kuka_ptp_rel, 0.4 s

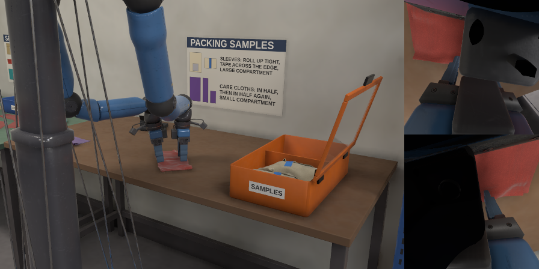R joints -23 19 66 0 -86 -111, 506 -31 19, -1 0 -100, 72 70 -1, 56. L joints -25 2 88 2 -83 -20, 440 38 21, 11 -10 -99, -71 -71 -1, 55. Torso joints 792. Base. Camera -800 -984 560, 81 53 -27, 55 -84 0

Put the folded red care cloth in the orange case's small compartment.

R: PTP_REL {A1 0.08, A2 0.32, A3 -1.56, A4 0.02, A5 1.20, A6 -0.09}
L: PTP_REL {A1 0.03, A2 0.29, A3 -1.45, A4 0.03, A5 1.12, A6 -0.08}
